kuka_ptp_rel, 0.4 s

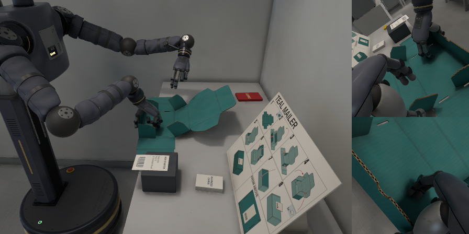R joints 50 31 -72 103 39 -76 47, 484 -67 776, -22 -8 -97, 91 34 -23, 67, tips 16 3 124, 23 85 125, 6 86 125, -10 40 65, -21 40 59. L joints 60 16 -30 47 82 -100 -73, 602 134 890, -17 -15 -97, 7 98 -16, 50, tips 15 -14 124, 24 -79 125, 6 -80 125, -10 -40 66, -22 -39 60. Torso joints 669. Base. Camera 663 -1011 1380, -4 86 -51, 100 4 -1

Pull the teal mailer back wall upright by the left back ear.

R: GRIP(65.5)
L: PTP_REL {A1 -1.51, A2 -0.48, A3 -0.90, A4 1.80, A5 -1.91, A6 2.23, A7 2.52}
L: GRIP(30.3)
L: SET_thumb({thumb_x 0.1, thumb_y -12.1, thumb_z 0.0})
L: SET_index({index_x 0.0, index_y 11.7, index_z 0.0})
L: SET_middle({middle_x 0.0, middle_y 12.1, middle_z 0.0})
